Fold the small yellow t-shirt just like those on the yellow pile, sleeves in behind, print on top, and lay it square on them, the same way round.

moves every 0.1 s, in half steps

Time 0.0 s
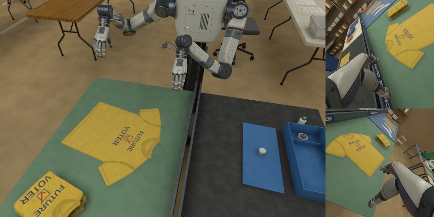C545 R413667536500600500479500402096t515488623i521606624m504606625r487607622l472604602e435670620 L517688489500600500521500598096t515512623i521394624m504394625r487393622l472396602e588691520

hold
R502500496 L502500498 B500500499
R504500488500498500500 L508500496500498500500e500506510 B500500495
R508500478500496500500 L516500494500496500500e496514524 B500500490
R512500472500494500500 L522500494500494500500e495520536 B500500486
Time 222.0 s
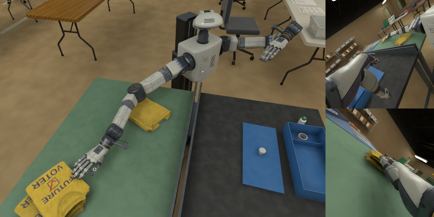C545 R413741376471585457453448429030t555604574i527643597m504654601r482645598l460623585e458715495 L653675528470592476572539557096t515512623i521396625m504393626r488393622l472395602e696693612

Rm500499501
Re496488500
hold
Re494478500
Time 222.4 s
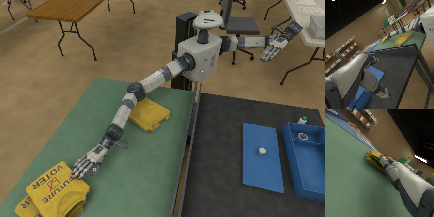C545 R413741376470585457453448429029t555604574i527643597m504653602r482645598l460623585e458714495 L653675528470592476572539557096t515512623i521396625m504393626r488393622l472395602e696693611

Re494476500
Re496478502
Re498482502
Re498482500
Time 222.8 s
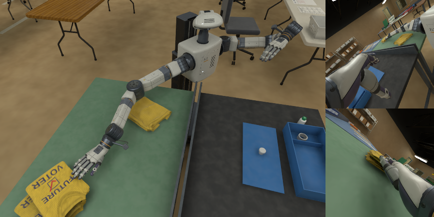C545 R413741376471585456453447429029t555604574i527643597m504653602r482645598l460623585e457710495 L653675528470592476572539557096t515512623i521396625m504393626r488393622l472395602e696693611

Re498480498
hold
Re498488496
hold
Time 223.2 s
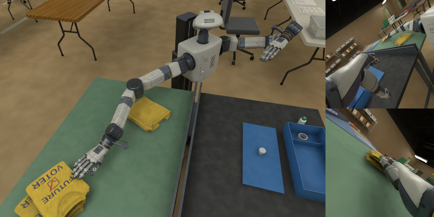C545 R413741376471585457453448429029t555604574i527643597m504653602r482645598l460623585e456706495 L653675528470592476572539557096t515512623i521396625m504393626r488393622l472395602e696693611

L500500500
hold
hold
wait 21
R500496500
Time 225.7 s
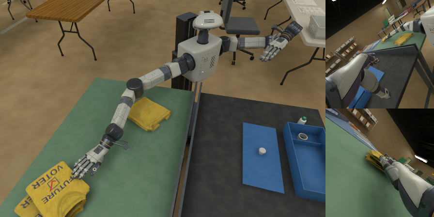C545 R413741376471585457453448429029t555604574i527643597m504653602r482645598l460623585e456706495 L653675528470592476572539557096t515512623i521396625m504393626r488393622l472395602e696693611

R500492500
R500490502
R500492502e500512506
R500492502
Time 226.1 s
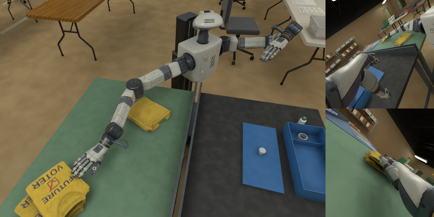C545 R413740377470585457453448429029t555604574i527643597m504653602r482645598l460623585e456707496 L653675528470592476572539557096t515512623i521396625m504393626r488393622l472395602e696693611

R500492502
R500492504500502498500
R500488504498502496500e498512506
R502486502492504490500e498518506
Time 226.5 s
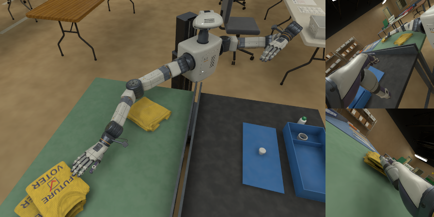C545 R413737377472585456451448430029t555604574i527643597m504653602r482645598l460623585e456709497 L653675528470592476572539557096t515512623i521396625m504393626r488393622l472395602e696693612

R502486502488508486500e500526506
R502482502488508482500e500520506
R502482502486508482500e498514506
R504480504486508480500
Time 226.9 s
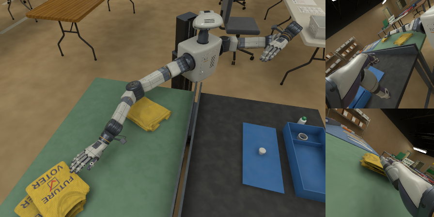C545 R414734377479584450442448437029t555604574i527643597m504653602r482645598l460623585e456713498 L653675528470592476572539557096t515512623i521396625m504393626r488393622l472395602e696693611

R504478504484510480500
R502476504484510478500
R502476504484510478500
R502474504484510478500
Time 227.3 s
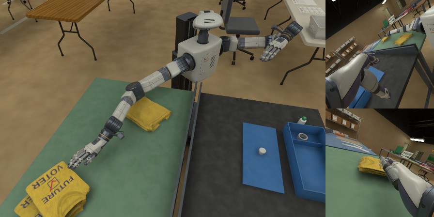C545 R415729378488580442430451448029t555604574i527643597m504653602r482645598l460623585e455715499 L653675528470592476572539557096t515512623i521396625m504393626r488393622l472395602e696693611

R502474506484510478500
R500474506482510476500
R500474506482510474500
R500472504482512474500
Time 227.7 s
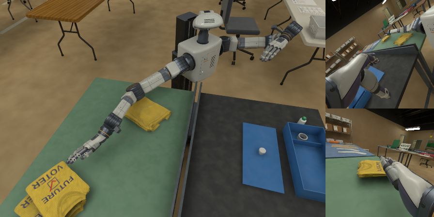C545 R416723379497573432417460460029t555604574i527643597m504653602r482645598l460623585e455718500 L653675528470592476572539557096t515512623i521396625m504393626r488393622l472395602e696693611

R500472506482512474500
R500474504480512474500e500506504
R500474504478512474500
R498476502480512472500
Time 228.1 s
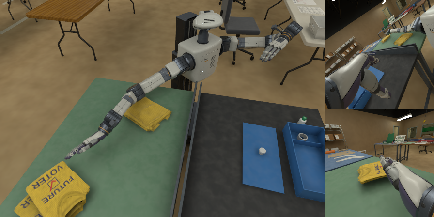C545 R416718379503564423409470472029t555604574i527643597m504653602r482645598l460623585e456720501 L653675528470592476572539557096t515512623i521396625m504393626r488393622l472395602e696693611

R498478502478512472500
R498480500478512470500
R498484498478512470500
R496486496478512470500
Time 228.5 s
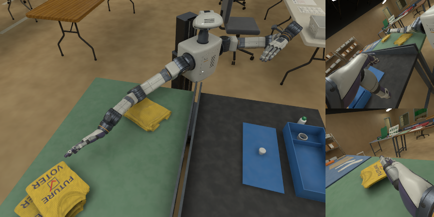C545 R416712379508548413402488484029t555604574i527643597m504653602r482645598l460623585e457723500 L653675528470592476572539557096t515512623i521396625m504393626r488393622l472395602e696693611

R496486498478512470500
R496486498476512470500
R496486498476512470500e506508494
R494488498478512470500e504504496
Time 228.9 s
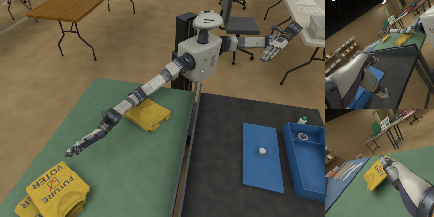C545 R415709378509533406400505492029t555604574i527643597m504653602r482645598l460623585e459725498 L653675528470592476572539557096t515512623i521396625m504393626r488393622l472395602e696693611

R492488500478512470500
R492488500476512470500
R494490500476512470500
R492496500478512468500
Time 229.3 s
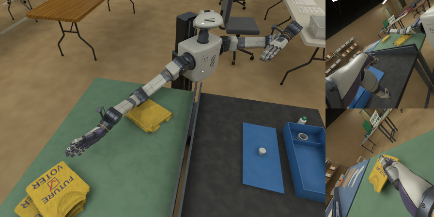C545 R414703379505512401404528498029t555604574i527643597m504653602r482645598l460623585e460726497 L653675529470592475572539557096t515512623i521396625m504393626r488393622l472395602e696693611

R488506498480512468500
R484514494480512468500
R484520492480510470500
R482526490482510470500e508514496
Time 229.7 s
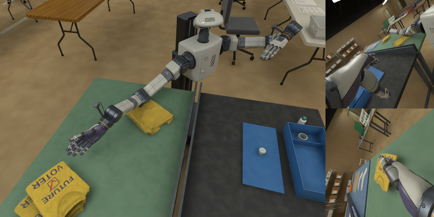C545 R412698381499495400411546499029t555604574i527643597m504653602r482645598l460623585e463728495 L654675530469592475572540557096t515512623i521396625m504393626r488393622l472395602e696693612

R482534488482510468500
R480542486484510468500
R482546484484510468500
R482558478486510468500
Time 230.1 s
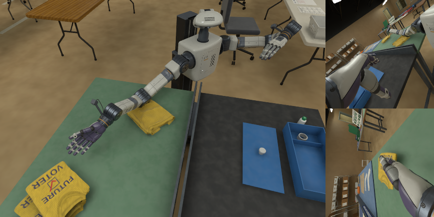C545 R410694383493484402418557497029t555604574i527643597m504653602r482645598l460623585e464729494 L654675532470592474572540556096t515512623i521396625m504393626r488393622l472395602e696693612

R494532472504500498500 L492506468 B500500500
hold
R488534476504500498500 L488500472
R486538480
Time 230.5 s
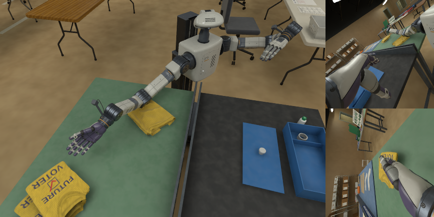C545 R411693382493484402417556497029t555604574i527643597m504653602r482645598l460623585e464729493 L654676530469592475572540557096t515512623i521396625m504393626r488393622l472395602e696693612

hold
L488498478
R490528482e500492504 L488490478e500488500
R488512482e500478504 L488474480e500474502
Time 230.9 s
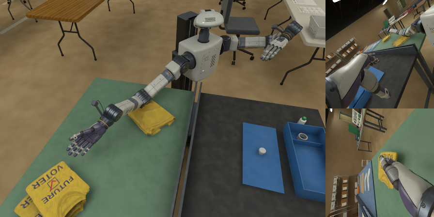C545 R411695380493485401418557497029t555604574i527643597m504653602r482645598l460623585e464728493 L654674529469592475572540557096t515512623i521396625m504393626r488393622l472395602e696693612

R490486484e500460502 L488458482e500458500
R496448494e498448498 L494446496e500448498
R504432506e498448498 L504448506e500452498
R504446504e500456500 L506460506e500458502
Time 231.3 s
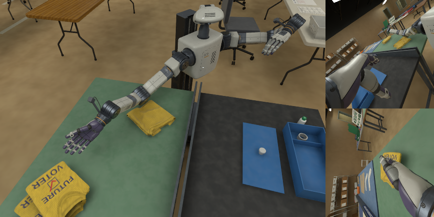C545 R409688379493486401418557497029t555604574i527643597m504653602r482645598l460623585e464719493 L653664528470592475572539557096t515512623i521396625m504393626r488393622l472395602e696683611

R500464498e500460500 L500466498e500462502
R496468496e500460500 L496466496e500462502
R498462500e500460500 L498462500e500462500
R502458502e500462500 L502464502e500462500
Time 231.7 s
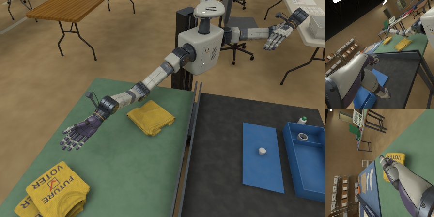C545 R409680379493486401418557498029t555604574i527643597m504653602r482645598l460623585e464711493 L652656528470592476572539557096t515512623i521396625m504393626r488393622l472395602e696675611

R502468500e502468502 L502472500e500468504
Re502478504 L500486498e502478508
hold
hold
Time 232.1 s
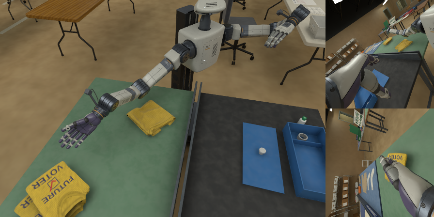C545 R409676379493486401418557497029t555604574i527643597m504653602r482645598l460623585e464706494 L652653528470592476572539557096t515512623i521396625m504393626r488393622l472395602e696670612

hold
R500500500
hold
Rt502498501i499498502m500496505r501496504l501499502
Ri498499502r502496504l503499501
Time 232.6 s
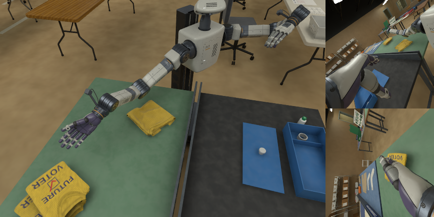C545 R409676379493486401418557498029t556603574i526643597m504653603r482644599l460623586e464706494 L652653528470592476572539557096t515512623i521396625m504393626r488393622l472395602e696670612

Rt502498501i497499502m499496505r503496504l504499501
Rt502498500i498499502m499495504r502496504l504498503 L500502500
Rt503498500i499498503m499495504r501496504l502497503
Rt503498500i500497504m500495504r501496504l501497503
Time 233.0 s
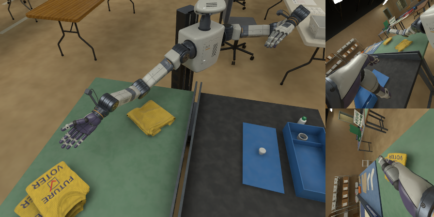C545 R409676379493486401418557498027t559600575i524641601m503645610r485638605l465619591e464706494 L652653528470592476572539557096t515512623i521396625m504393626r488393622l472395602e696670612

Rt503498500i500496504m500495504r500495504l500498502
Rt503498500i499496504m500495504r500495504l500499501
Rt503498500i500498502m500495504r500495504l500499501
Rt503498500i500498502m500495504r501495503
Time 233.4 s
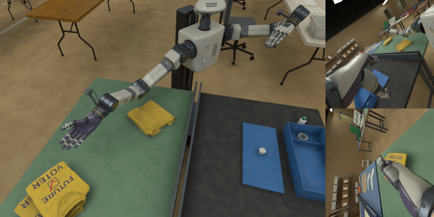C545 R409676379493486401418557498024t562598575i523637605m503639615r485632610l465617592e464706494 L652653528470592476572539557096t515512623i521396625m504393626r488393622l472395602e696670612

Rt503497502i500498502m500495504r501495503l500499501
Rt503496502m500495503r501495503l500499501
Rt503496502i500498502m500495503r500495503l500499501
Rt503497501i499497503m500495503r500495503l500499501
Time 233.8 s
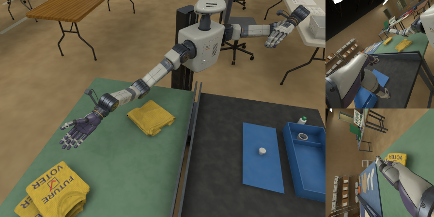C545 R409676379493486401418557498024t566594577i523634607m503633619r486625613l465616593e464706494 L652653528470592476572539557096t515512623i521396625m504393626r488393622l472395602e696670612

Rt503497501i499496503m500495503r500495503l500498501
R504500498502500502500t503496503i499496503m500495503r500495503l501498502
R510496494504498508500t501495506i500498502m500495503r500495503
R518492488506494514500t501495506i500498502m500494503r500495503l500499501
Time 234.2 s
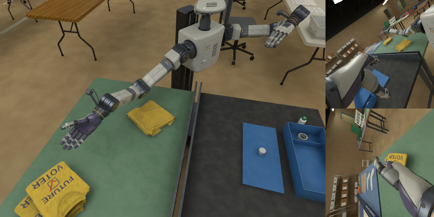C545 R410676379494487401417556498023t568590580i522630610m503628622r486620617l466614595e464706494 L652653528470592476572539557096t515512623i521396625m504393626r488393622l472395602e696670612

R524490484510492522500t500494506m500494503r501495502l500498502e502494494
R532490478514490528500t501495505i500497502r501495502l500498502e504492492
R542488473517486536500t501495504i500496503m500497501r501495502e502490490
R548486469521484542500t502496503r500495502l500498502e502486490
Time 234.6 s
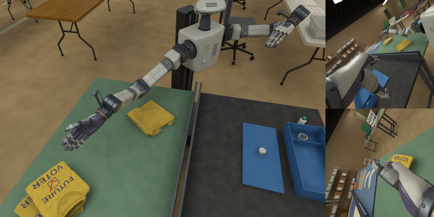C545 R418674374504498400407536495025t569583588i522626613m504621625r487613620l466612597e464704492 L652653528470592476572539557096t515512623i521396625m504393626r488393622l472395602e696670612

R554488467525484548500t502496502r500494502l500498502e502484490
R559488465527484556500t503496501i500496502m500498500l500497502e502480488
R563490465529482560500t503496501i500496503r500497501l501497502e502480490
R567492465531480566500t503496501m500498500r500497500e502478490
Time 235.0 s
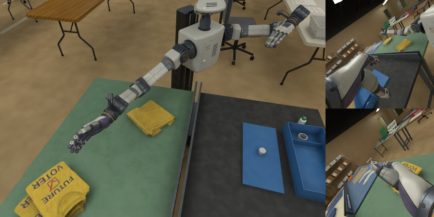C545 R431672367513521403401498487026t572579589i522622616m504619625r487608621l467608600e465700490 L652653528470592476572539557096t515512623i521396625m504393626r488393622l472395602e696670612

R569494465533478572500t503496501i500498501m500498500r500498500e502474486
R569498465533478580500t503496501i500498501m500497501r500498500l500498501e502474488
R568502467535480585500t503496501i500498501r500498500e502472490
R564508471537480589500t503496501i500498501m500497500l500498501e500468490
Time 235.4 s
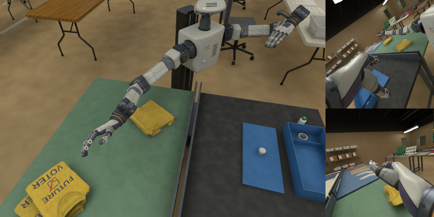C545 R443673361508546411415456470028t575575590i522620617m504616626r487605621l467606601e465695487 L652653528470592476572539557096t515512623i521396625m504393626r488393622l472395602e696670612

R560510475539480593500t502496501m500499500r500498500l500498501e500466492
R552516479541482597500t502496501i500498501m500499500e500462490
R542520483541484599500t502496501i500498501m500498500l500498501e498458494
R528526490544484603500t502496501m500498500e496458498
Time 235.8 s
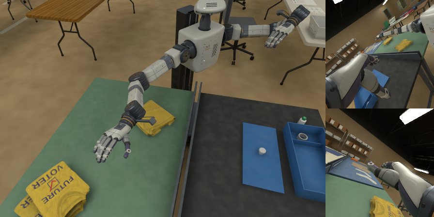C545 R453677357473566429472425441031t578569591i522617619m504613626r487603621l467604602e465687486 L653653528470592476572539557096t515512623i521396625m504393626r488393622l472395602e696670612

R514528494544484605500t502496501i499498501l500498501e496460498
R500526498544486605500t502496500i499498501m500498500e496462500
R486524504544488603500t502496500l500498501
R472522510546490605500t502496500i500498501e492454504
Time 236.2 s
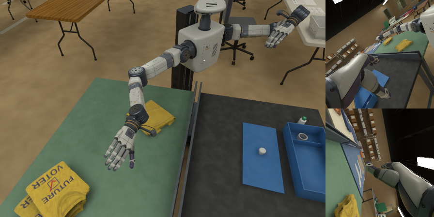C545 R451682358433549444529448420033t581565592i521615620m504611626r487603621l467602603e464679486 L653653528470592476572539557096t515512623i521396625m504393626r488393622l472395602e696670612

R460520515546492603500t502496500i500498501m500498500e490460510
R450518519543494599500t502496500i500498501l501498501e492464508
R440514523543494595500t502496500i500498501m500498500e490462512
R434512529545496593500t502496500i500498501m500498500e488466516
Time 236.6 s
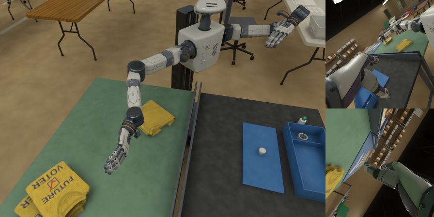C545 R439684362414509450551505414035t583560592i521613621m504609626r487603621l468600604e462671488 L652653528470592476572539557096t515512623i521396625m504393626r488393622l472395602e696670612

R430508531545496589500t502496501i500498501l500498501e488468520
R429508535545498585500t502496501i500498501m500498500e488472518
R427508537545498579500t502496501i500498501e488472520
R427506539543500573500t502496501i500498501e488474520
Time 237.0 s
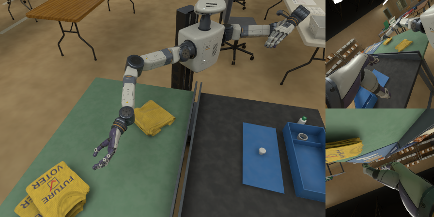C545 R425684369420475445533558425038t585556593i521610622m504607626r487603621l468598605e460665492 L652653528470592476572539557096t515512623i521396625m504393626r488393622l472395602e696670612

R431506541541500565500t502496500i500498501m500499500e488476522
R433506541541500561500t502496500i500498501e490476522
R437506539539502555500t502496500i500498501m500499500e492482516
R441504537533502548500t502496500i500498501e492484516
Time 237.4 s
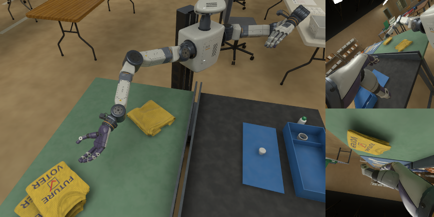C545 R413684376433460437506582443041t587551593i521608623m504606626r487603621l468598605e457660496 L652653528470592476572539557096t515512623i521396625m504393626r488393622l472395602e696670612

R449506535531502540500t502496500i500498501m500499500e492488514
R452504533527502536500t502496500i500497501e494488514
R462506529522502528500t502496500i500496501e494492512
R470504524518500522500t501496500e494492510
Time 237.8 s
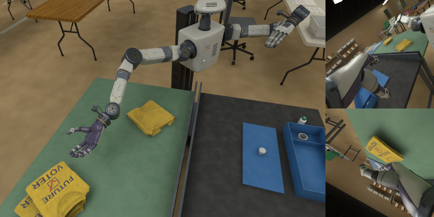C545 R403685383444457429481590461043t590546593i521604625m504606626r487603621l468598605e456658499 L652653528470592476572539557096t515512623i521396625m504393626r488393622l472395602e696670612

R478502518514500516500t501496500i500498501e496492508 L500500500
R486502510508500510500i500498501
R494500504504502504500t500499500
Ri500501500
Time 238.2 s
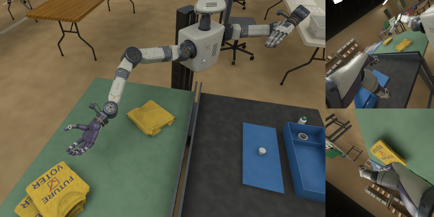C545 R400686384447457427475591466045t591543593i521602626m504606626r487603621l468598605e456657500 L652653528470592476572539557096t515512623i521396625m504393626r488393622l472395602e696670612

R500500500t499501501
hold
hold
Rt500499500
Rt500499500
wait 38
Rt501496500l500498501
Rl500500501
Rt501496500
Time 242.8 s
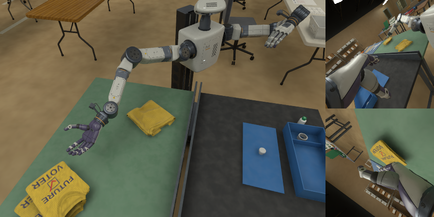C545 R400686384446458427475591466048t590541593i521602625m504606626r487603621l468598605e456657500 L652653528470592476572539557096t515512623i521396625m504393626r488393622l472395602e696670612

Rt501496500l500502499
Rt501496500l499504498
Rt501496500l500502499
Rt501496500l500502499
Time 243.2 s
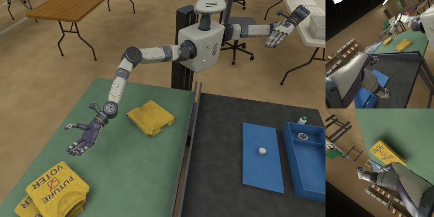C545 R400686384446458427475591466052t591537593i521602625m504606626r487603621l468599605e456657500 L652653528470592476572539557096t515512623i521396625m504393626r488393622l472395602e696670612

Rt501495500l500503499
hold
Rt501495500
Rt501495500
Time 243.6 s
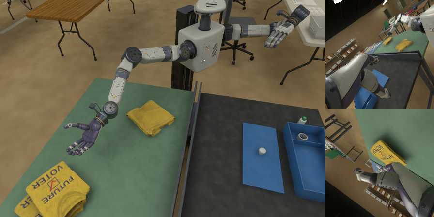C545 R400686384446458427475591466057t593532593i521602625m504606626r487603621l468601604e456657500 L652653528470592476572539557096t515512623i521396625m504393626r488393622l472395602e696670612

Rt501495500
Rt501495500
R500502500t501495500 L500502500
R500510500t500495500e498512502 L500510500e500510500
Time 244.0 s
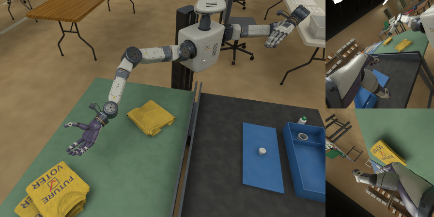C545 R400686384446458427475591466063t594526593i521602625m504606626r487603621l468601604e456657500 L652653528470592476572539557096t515512623i521396625m504393626r488393622l472395602e696670612

R500526500t500496500e498528502 L500524500e500526500
R500542500e500540500 L500542500e500540500
R500554500t499499501e500548498 L500554500e500550502
R500552500t499500501e500548498 L500552500e500548502
